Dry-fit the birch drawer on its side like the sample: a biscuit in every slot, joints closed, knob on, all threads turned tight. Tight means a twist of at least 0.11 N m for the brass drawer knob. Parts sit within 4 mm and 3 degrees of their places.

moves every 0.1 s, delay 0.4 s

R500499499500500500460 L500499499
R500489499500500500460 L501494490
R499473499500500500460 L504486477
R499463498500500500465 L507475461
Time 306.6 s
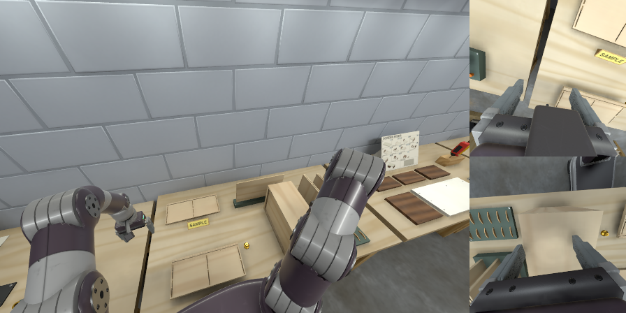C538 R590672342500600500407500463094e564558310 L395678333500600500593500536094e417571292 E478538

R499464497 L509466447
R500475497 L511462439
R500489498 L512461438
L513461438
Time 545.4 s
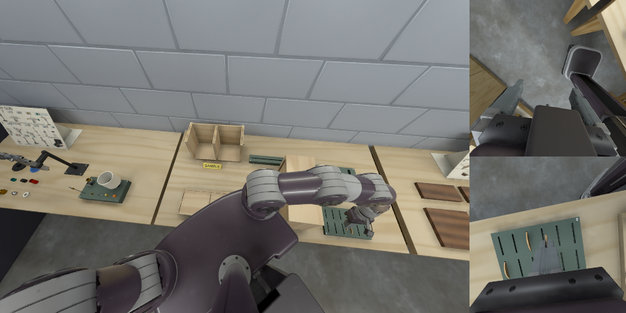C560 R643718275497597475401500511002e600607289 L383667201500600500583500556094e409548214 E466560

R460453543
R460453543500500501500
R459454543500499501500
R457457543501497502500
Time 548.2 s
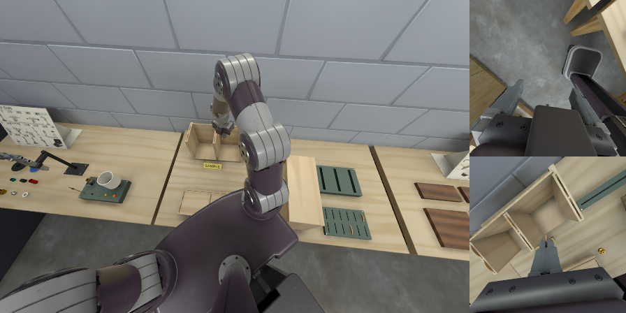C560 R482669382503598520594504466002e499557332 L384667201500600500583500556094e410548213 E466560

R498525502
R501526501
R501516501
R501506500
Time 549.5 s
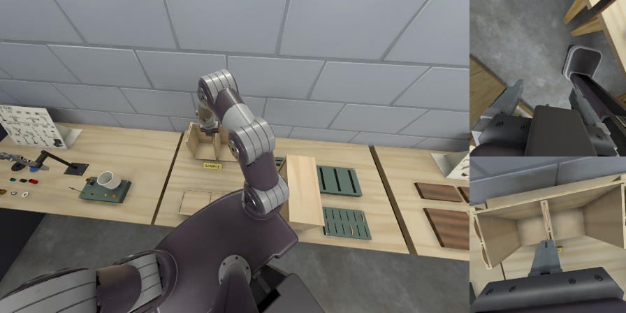C560 R471681388502597524600500492002e491568338 L384667201500600500583500556094e410548213 E466560

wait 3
R503501499501499500500
R505504498
R505506498
R503506499
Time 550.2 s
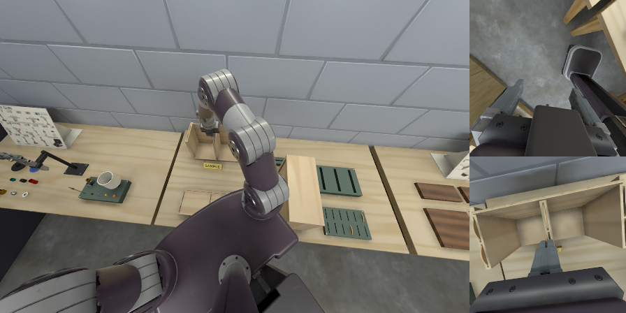C560 R471681388502597524600500492002e491568338 L384667201500600500583500556094e410548213 E466560

R502507499
R501510499
R501512500
R501513500
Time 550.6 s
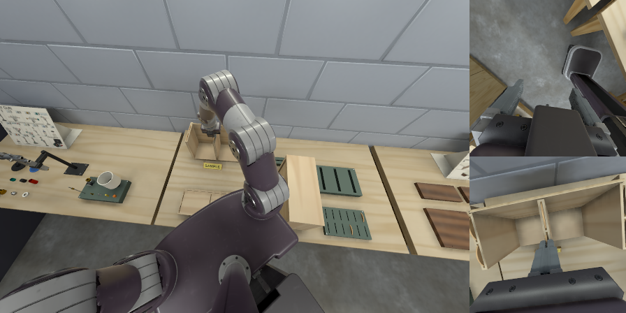C560 R472682388502597525600500493002e491569338 L384667201500600500583500556094e410548213 E466560

R501512500
R502513500
R502512500
hold
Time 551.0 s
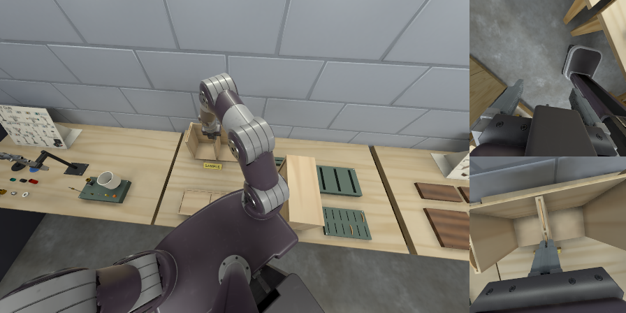C560 R473686387502597525600500493002e490572339 L384667201500600500583500556094e410548213 E466560

hold
R503511500
hold
hold
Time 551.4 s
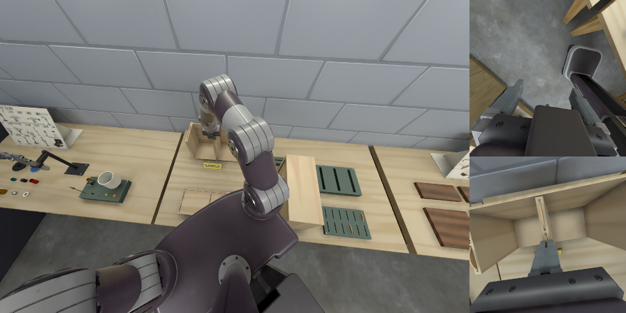C560 R472686389502597526600500493002e490572341 L384668201500600500583500556094e410548214 E466560

hold
R502505500
R502501499499500500516
R501500499
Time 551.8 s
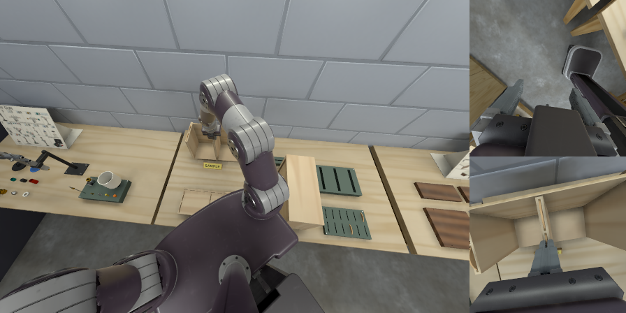C560 R472686389502597526600500493002e490572341 L384667201500600500583500556094e410548214 E466560

R501500499
hold
R502497500
R502486500
R501474500
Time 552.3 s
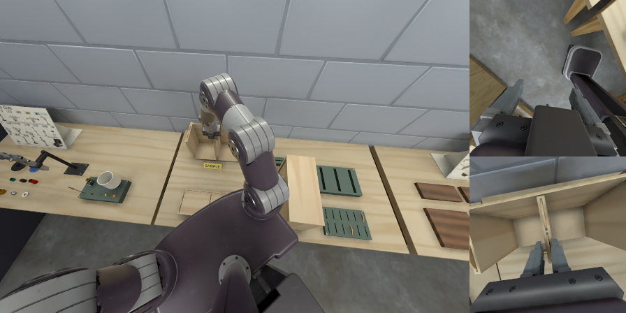C560 R473686387502597525600500493018e491571339 L384667201500600500583500556094e411548213 E466560

R501470499
R501474499
R501485499
R501495499
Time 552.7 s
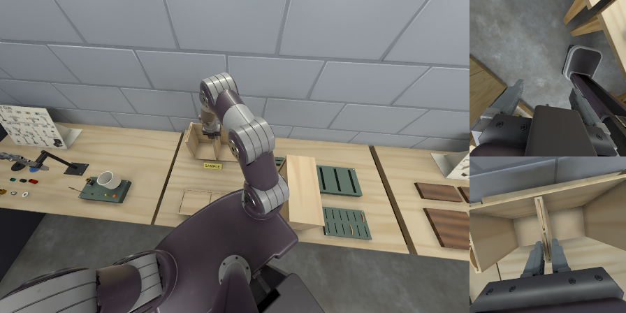C560 R473684387502597525600500493018e491570339 L384667201500600500583500556094e410548213 E466560

hold
hold
hold
hold
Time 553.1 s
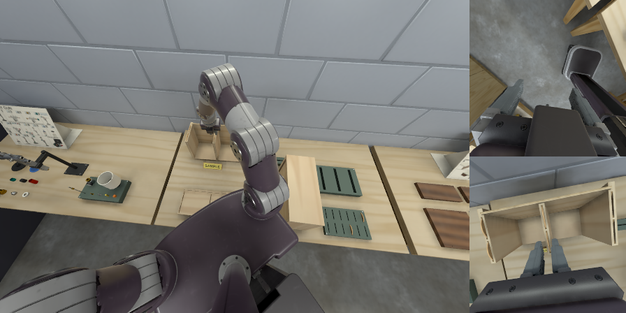C560 R473674387502597525600500493018e493563336 L384667201500600500583500556094e410548213 E466560

B499498499
B495491496
R502499500 B490480492
B484469488
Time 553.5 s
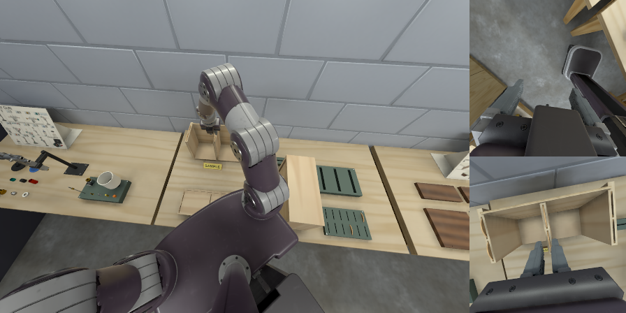C560 R473674387502597525600500493018e493563335 L384667201500600500583500556094e410548213 E466560

B479460484
B474452481
B470446479
B468442477
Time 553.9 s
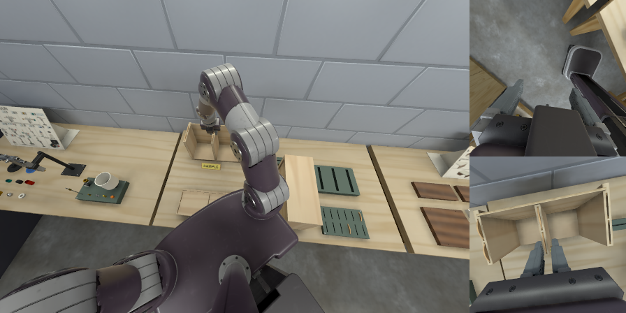C560 R474674387502597525600499493018e496563336 L385668201501600500583499556094e413548214 E466560

B468441476
B468441477
B470444478
B473450480
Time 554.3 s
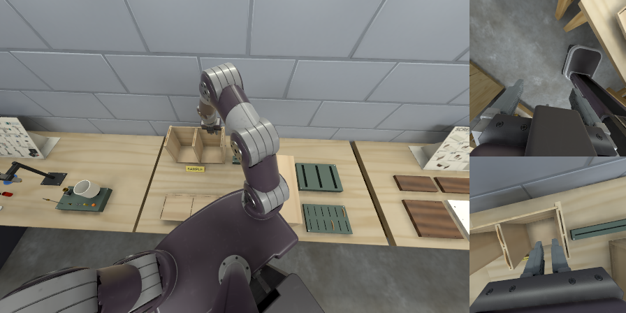C560 R473674387502597525600500493018e494562335 L384667201500600500583500556094e411547213 E466560

B477457483
B482466487
B488477490
B493488495
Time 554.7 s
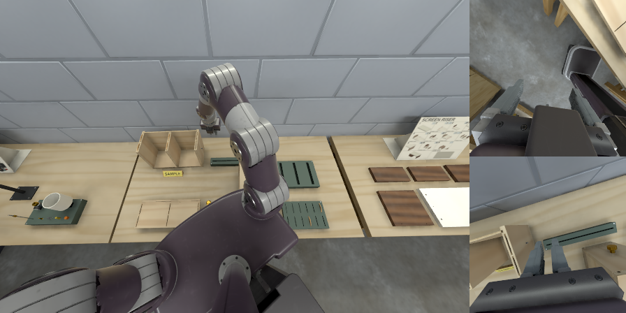C560 R472674387502597525600500493018e492563335 L383667201500600500583500556094e410548213 E466560

hold
hold
hold
hold
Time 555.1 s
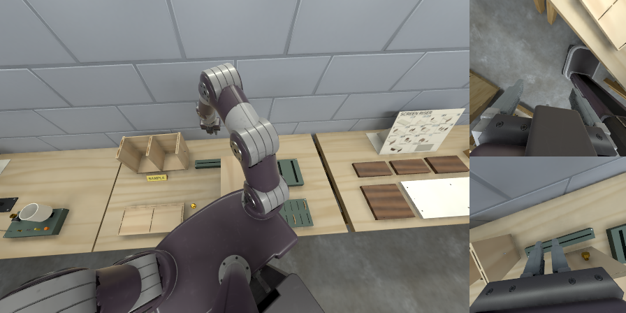C560 R472674387501597525600501493018e491563335 L383667201500600500583500556094e408548213 E466560

hold
hold
hold
hold
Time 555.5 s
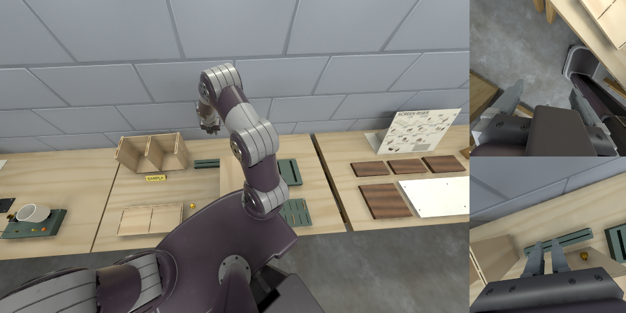C560 R473674387502597525600500493018e494563336 L384668201500600500583500556094e411548213 E466560

R502499498
R514498492502504502500
R528497484503508503500
R543496473504509503500
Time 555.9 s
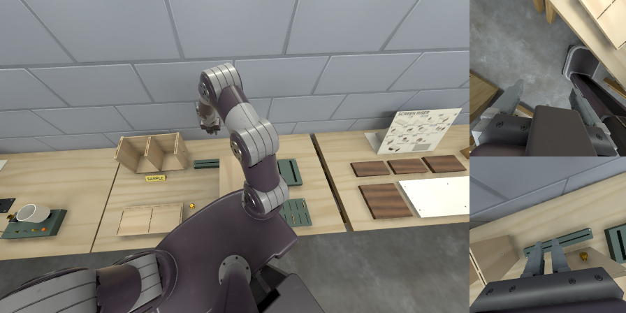C560 R472674387502597525600500493018e493563335 L384667201500600500583500556094e410548213 E466560

R554496465503508501500
R558498460501505498500
R559501458499501495500
R559503456496497492500
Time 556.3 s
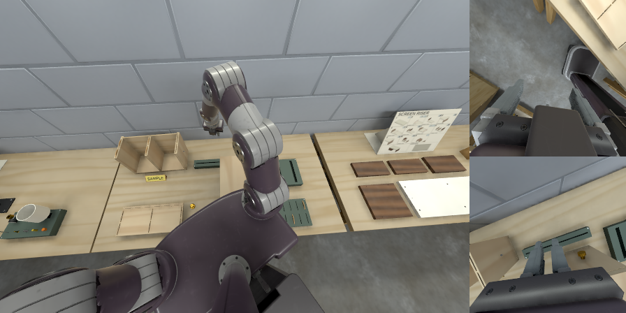C560 R478674384501596527599503487018e497560333 L384667201500600500583500556094e411548213 E466560

R559505455494494490500
R557509453492491489500
R556512452489490488500
R555515451487489488500e517503501
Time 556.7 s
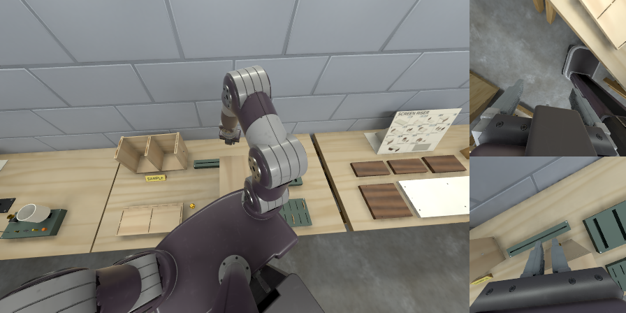C560 R500673369504595529598502481018e509556321 L384667201500600500583500556094e410548213 E466560

R554518450486489489500e519506508
R551521450485490491500e523511512
R549523450484491493500e528517516
R548526449483494495500e536523517
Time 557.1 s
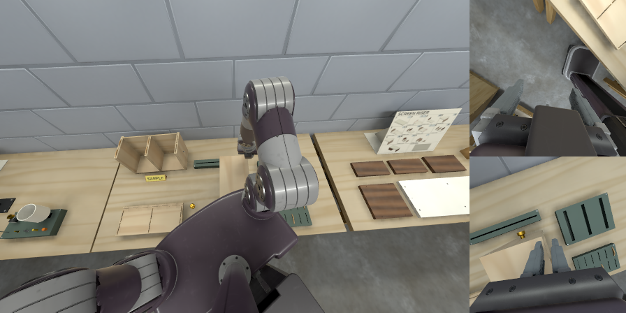C560 R526676347516597518599485495018e521555313 L384667201500600500583500556094e410548213 E466560

R546529450483498498500e544528513 Le501501501
R545531450484501500500e552532508 Le499500500
R544532450486504503500
R542533451487506505500
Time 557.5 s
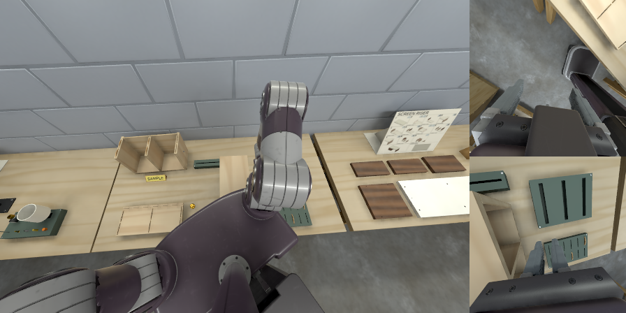C560 R544684328523597503597477511018e529559316 L384668201500600500583500556094e410548213 E466560

R541534452489506506500
R540536453491505507500
R538537455493505508500
R531540464495504507500
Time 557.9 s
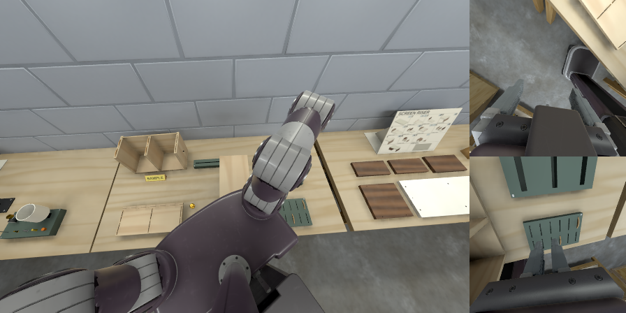C560 R562696307520596482597482515018e550571319 L384666201500600500583500556094e410547213 E466560

R523541474496502505500
R513537486
R506529495
R502516500
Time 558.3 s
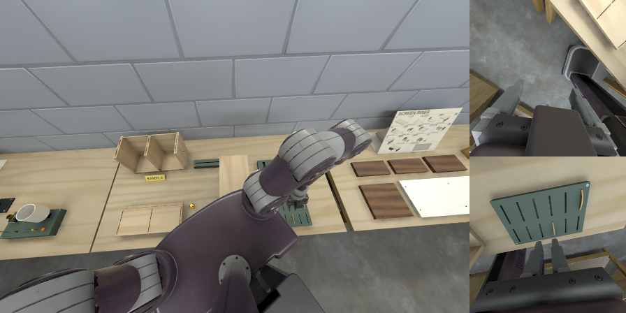C560 R577711288507595469600496509018e578587309 L383666201500600500583500556094e410547213 E466560

R500506501500500499500
hold
hold
hold
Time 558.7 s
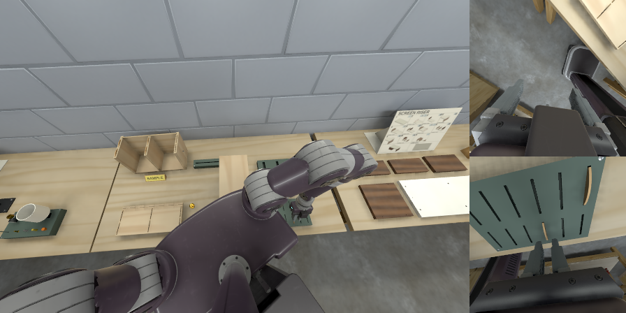C560 R583727281501594466600501507018e587603303 L383666201500600500583500556094e409547214 E466560

hold
hold
hold
R499500501
hold
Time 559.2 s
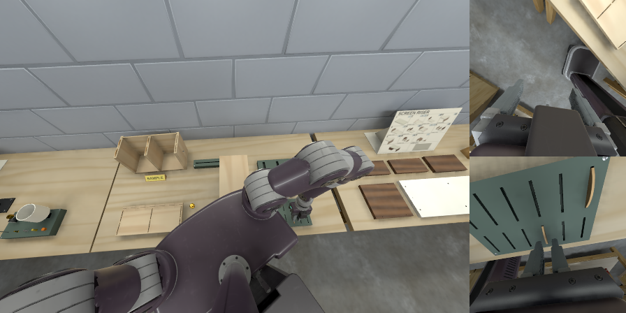C560 R583728281502594466600500507018e588604303 L383666201500600500583500556094e410547213 E466560

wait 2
R498503501
R496507501
R497510501
R499510501500500500494
R499507501
R500503500
